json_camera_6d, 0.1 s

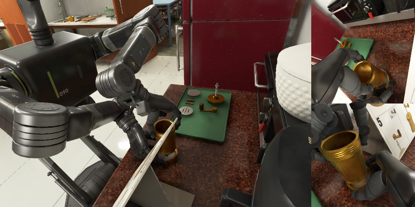R 27 165 636, 82 49 29, -5 57 -82, 47, tips 15 4 125, 15 87 125, 6 45 62, -10 42 56, -22 42 51. L 26 78 576, 10 81 57, -88 35 -34, 58, tips 15 -11 124, 24 -83 125, 7 -83 125, -10 -42 56, -22 -42 51. Base. Camera 513, -10 -82 -57
{"right": {"position": [0.027, 0.165, 0.636], "rotation": [0.572, -0.654, -0.495, -0.053, 0.573, -0.818], "gripper": 0.047, "thumb": [0.015, 0.004, 0.125], "index": [0.015, 0.087, 0.125], "middle": [0.006, 0.045, 0.062], "ring": [-0.010, 0.042, 0.056], "little": [-0.022, 0.042, 0.051]}, "left": {"position": [0.026, 0.078, 0.576], "rotation": [0.473, 0.467, -0.747, -0.875, 0.347, -0.337], "gripper": 0.058, "thumb": [0.015, -0.011, 0.124], "index": [0.024, -0.083, 0.125], "middle": [0.007, -0.083, 0.125], "ring": [-0.010, -0.042, 0.056], "little": [-0.022, -0.042, 0.051]}, "base": [0.000, 0.000, 0.000]}

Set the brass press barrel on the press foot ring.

{"right": {"position": [0.027, 0.165, 0.636], "rotation": [0.573, -0.654, -0.494, -0.053, 0.572, -0.818], "gripper": 0.031, "thumb": [0.016, 0.015, 0.125], "index": [0.016, 0.077, 0.125], "middle": [0.006, 0.045, 0.062], "ring": [-0.011, 0.042, 0.056], "little": [-0.021, 0.041, 0.051]}, "left": {"position": [0.026, 0.089, 0.582], "rotation": [0.473, 0.468, -0.747, -0.875, 0.347, -0.336], "gripper": 0.043, "thumb": [0.016, -0.028, 0.122], "index": [0.023, -0.074, 0.125], "middle": [0.007, -0.074, 0.124], "ring": [-0.010, -0.042, 0.056], "little": [-0.022, -0.042, 0.051]}, "base": [0.000, 0.000, 0.000]}
